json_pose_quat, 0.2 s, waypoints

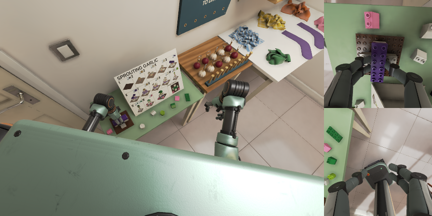R 441 -215 914, 0 0 -100, -41 -91 0, 47, tips 0 -33 145, 12 32 146, -12 31 146. L 346 336 791, -2 -2 -100, 72 70 -3, 25, tips 0 22 145, 12 -20 146, -12 -21 146. Base. Camera 113 12 1561, 43 8 -90, 19 -98 0
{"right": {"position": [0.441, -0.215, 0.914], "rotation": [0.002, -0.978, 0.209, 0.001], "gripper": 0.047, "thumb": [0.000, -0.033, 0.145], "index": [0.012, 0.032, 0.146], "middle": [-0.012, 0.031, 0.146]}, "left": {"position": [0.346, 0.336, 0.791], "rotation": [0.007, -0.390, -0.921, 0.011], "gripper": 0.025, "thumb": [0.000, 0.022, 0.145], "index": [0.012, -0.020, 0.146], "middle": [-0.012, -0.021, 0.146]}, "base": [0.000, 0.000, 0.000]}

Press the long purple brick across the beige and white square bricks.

{"right": {"gripper": 0.048, "thumb": [0.000, -0.034, 0.146], "middle": [-0.012, 0.032, 0.146]}, "left": {"position": [0.345, 0.336, 0.790], "gripper": 0.012, "thumb": [0.000, 0.023, 0.145], "index": [0.012, -0.019, 0.146], "middle": [-0.012, -0.020, 0.146]}}
